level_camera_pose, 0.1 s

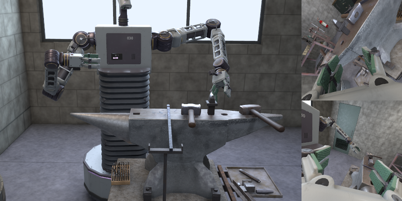R -261 291 1637, 97 7 22, 22 2 -97, 112. L 374 467 1646, -16 51 -84, -76 48 44, 66. Camera 1310, 0 29 96, 100 -1 0
R435573659597507522522502403112 L594617662484551416424548544066

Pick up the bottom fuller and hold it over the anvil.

L589613659486546413415539534066
